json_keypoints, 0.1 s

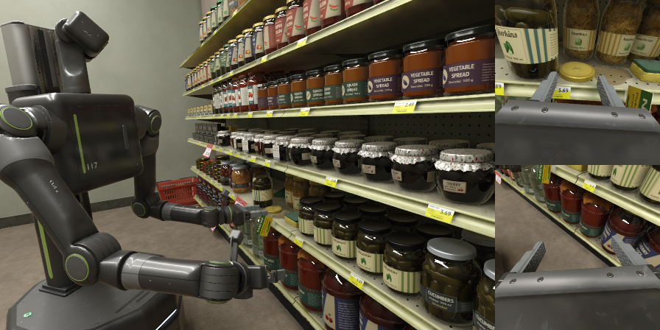R 587 1 5, 3 90 -43, 99 3 12, 110. L 424 440 14, 71 71 -7, 71 -71 -1, 66. Camera 869 -651 411, -40 90 -17, 92 39 -8
{"right": {"points": [583.2, -107.1, 56.0, 522.2, -0.4, -3.3, 651.1, 3.1, 12.7]}, "left": {"points": [339.6, 354.9, 22.8, 454.6, 409.2, 14.2, 393.9, 470.0, 14.7]}}

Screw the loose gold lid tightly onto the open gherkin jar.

{"right": {"points": [583.1, -107.1, 55.9, 522.1, -0.4, -3.4, 651.0, 3.1, 12.8]}, "left": {"points": [349.4, 363.3, 19.4, 464.0, 418.4, 11.0, 402.9, 478.7, 10.9]}}
